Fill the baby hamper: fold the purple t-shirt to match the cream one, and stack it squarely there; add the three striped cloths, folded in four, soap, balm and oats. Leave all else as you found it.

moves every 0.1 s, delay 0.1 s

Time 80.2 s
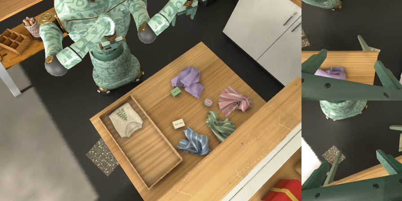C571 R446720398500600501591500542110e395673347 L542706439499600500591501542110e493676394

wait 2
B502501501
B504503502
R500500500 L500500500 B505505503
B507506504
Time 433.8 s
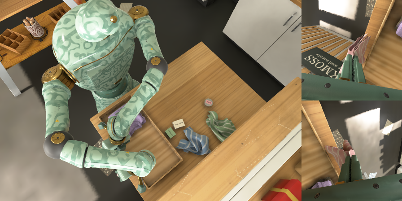C571 R465719239452586484431452446002e421657261 L454717258477588459570544556003e504669343

hold
hold
hold
hold
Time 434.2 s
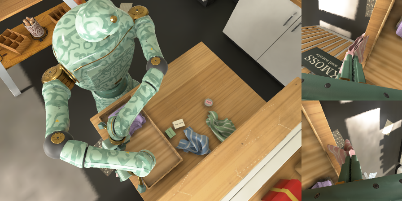C571 R465719239452586484431452446002e421657261 L454717258477588459570544556003e504669343

hold
hold
hold
hold
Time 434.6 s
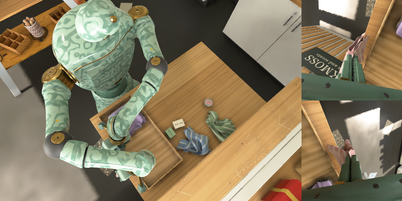C571 R465719239452586484431452446002e421657261 L454717258477588459570544556003e504669343

hold
hold
hold
R499501500497500503500 L496501498497500505500
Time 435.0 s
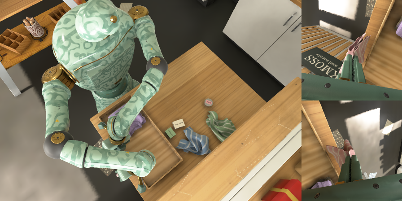C571 R465719239452586484431452446002e421657261 L454717258477588459570544556003e504669343

R498502500495500507500 L493503496494500509500
R499504499494500508500 L492506495492500510500
R498505499494500508500 L492508495492500510500
R497510499495500506500 L494511497493500508500
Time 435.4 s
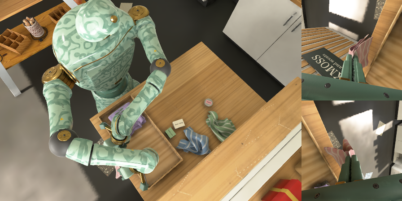C571 R464721238444580479436442450002e425657263 L451719256467581452565557551003e507674344

R498513499496499505500 L496514498495500506500
R497516498496500505500 L497516499496500505500
R498516499496500504500 L498517500497501504500
R502514502 L502514503498501503500
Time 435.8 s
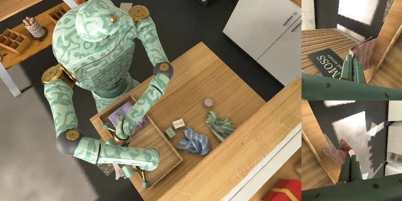C571 R463727238438574474441434454002e430660264 L450725255460574446559566547003e511682345

R506511506 L506511506
R511508510 L511508510
R515507513e514510505 L515508513
R518507514e516510507 L517508515
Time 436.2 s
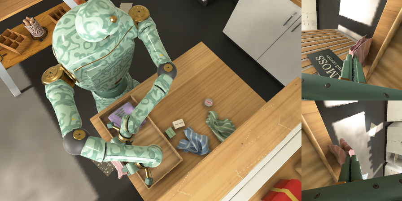C571 R467732240438573473442433454002e433663265 L453730257458573446558567546003e516686347

R518507514e517510508 L517508515
R518507515 L517508515501500499500
R518509515501500499500 L518509515
R519510515502500498500 L519509516502500498500
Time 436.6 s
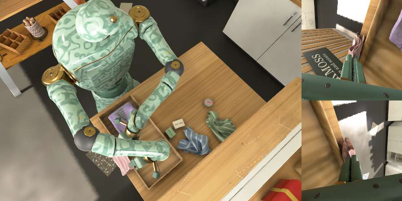C571 R475735247438573473442433454002e441668269 L461734263459573446559567546003e524688352

R520510516 L520510517502500498500
R519509516501500498500 L519509516502500498500
R518508515501500497500 L517508515502500498500
R515507512501500497500 L514507513
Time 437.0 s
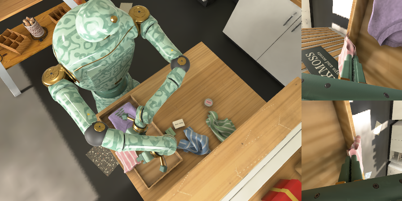C571 R483740253440576475440436452002e448672273 L470738270461576447560564548003e532689358

R511505509501500498500 L511506510501500498500
R506503506 L506503506
hold
L499499500501500500500
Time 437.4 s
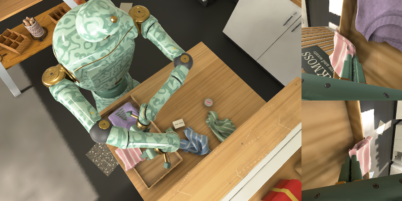C571 R487742256441577476438438452002e451675276 L474740273463577448561562549003e535689361

hold
L500499500
hold
R500499501 L501500501
R504500503 L503501504
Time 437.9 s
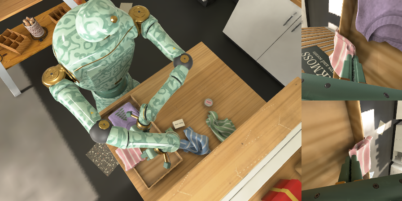C571 R487742256441577476438438452002e451675276 L474740273463578449561562549003e535688361

R508502506 L507502507
R511504509501499500500 L512504510499501500500
R513505510 L514506511
R513505511 L513506511
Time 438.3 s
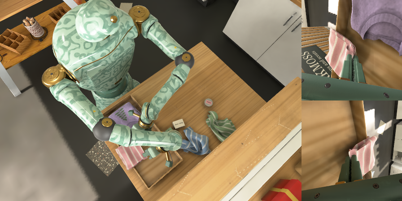C571 R490743259441577476438438451002e454676279 L477741276463577449562562548003e538689364

R513505510 L512507511
R511507509499500500500 L511508510
R510509508 L510509509
R509510507 L508510508500500501500
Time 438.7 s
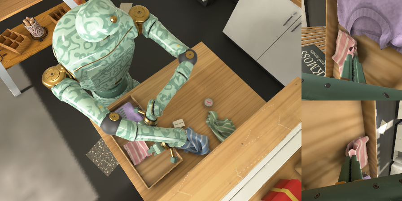C571 R495745263441577476438438451002e459680286 L482745280463577448562562548003e542691369

R508512506499500501500 L507511507499500501500
R507514505498500502500 L506514506499500501500
R506515504 L505515505499500502500
R503509503498499500500 L503510503
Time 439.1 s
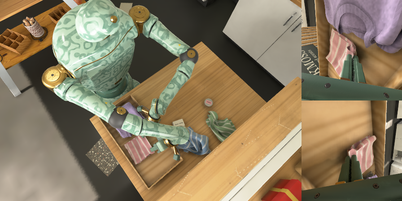C571 R499751266440576476439437452002e464687294 L486750283462576448561563547003e544694373

R501503501499499500500
hold
hold
R500499501500500500510 L499499501500500500510
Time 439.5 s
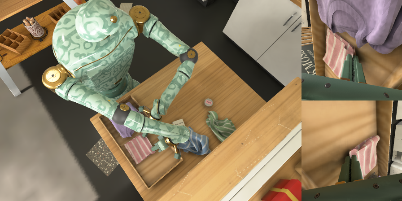C571 R500753266440576474440436452002e466691298 L487752283461575447560564547003e545696374

R500498501500501500513 L499498501500500500512
L500498501
R500499501500500500507 L500498501500500500507
R500498501 L500497501
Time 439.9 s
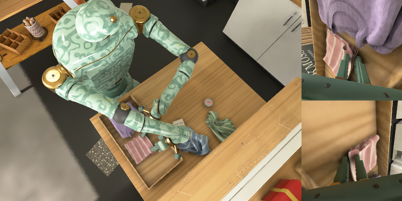C571 R500753266440576475440436453022e466691298 L487752284461575447560564547022e545696374

R501497501 L501497502
R502495503 L502495503500500499500
R504494504500500499500 L504493504500500499503
R506491505501500499500 L505490505501500499500
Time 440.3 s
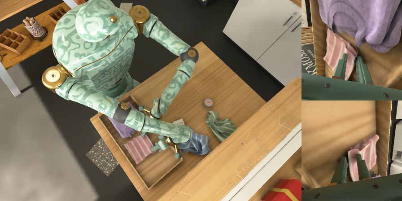C571 R501752267440576475440436452022e466691299 L487751284461576447560564547022e545695375

R507490506501500499504 L506490506501500499500
R506490506501500499500 L507491505501500498500
R505492505501500499500 L505492504
R503495502 L502495503
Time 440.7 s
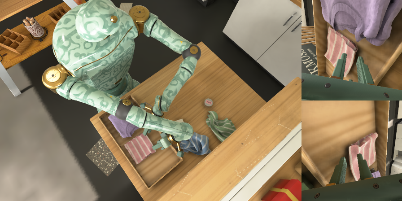C571 R504748269441577476439438452026e468691303 L490747286463577448562562548025e547692377

Re499499501
hold
hold
R499499501
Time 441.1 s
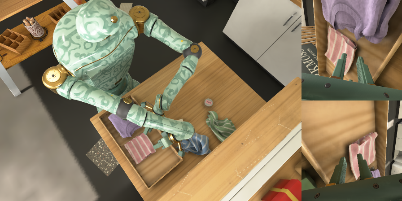C571 R504747270441577476438438451026e469691304 L491746287463577448562562548025e548691377

Re499500500
hold
hold
hold
